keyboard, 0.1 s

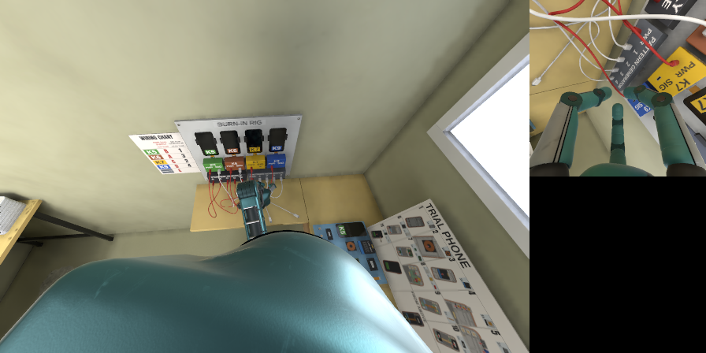R 7 707 393, 26 63 73, 1 -76 65, 22, tips 0 -19 153, 17 10 152, -17 10 152. Base. Head 22 57. Camera 909, 0 84 54, 100 0 0

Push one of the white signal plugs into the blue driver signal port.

> d17 f9 s3 k1 e6 j5
